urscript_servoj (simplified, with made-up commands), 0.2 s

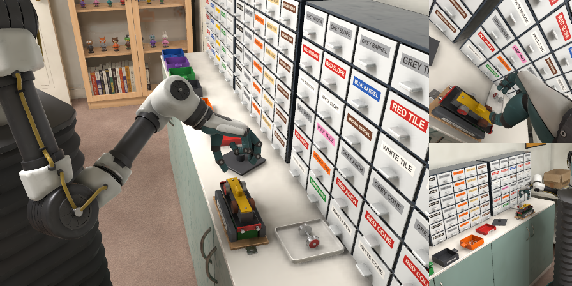R joints -10 22 124 -18 -84 37, 366 -402 168, 2 -28 -96, 82 -55 18, 52, tips 15 13 124, 23 80 125, 6 80 125, -10 40 67, -21 39 60. Torso joints 432. Base. Camera -227 -864 646, 65 58 -49, 66 -75 -2
servoj([-0.1735, 0.3772, 2.1690, -0.3211, -1.4722, 0.6502])
rq_move(117)
set_thumb([0.015, 0.013, 0.124])
set_index([0.023, 0.080, 0.125])
set_middle([0.006, 0.080, 0.125])
set_ring([-0.010, 0.040, 0.067])
set_little([-0.021, 0.039, 0.060])
set_torso([0.432])
set_base([0.000, 0.000, 0.0000])

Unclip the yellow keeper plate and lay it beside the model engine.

servoj([-0.1775, 0.3669, 2.1281, -0.3669, -1.4656, 0.6202])
rq_move(116)
set_index([0.024, 0.080, 0.125])
set_middle([0.006, 0.081, 0.125])
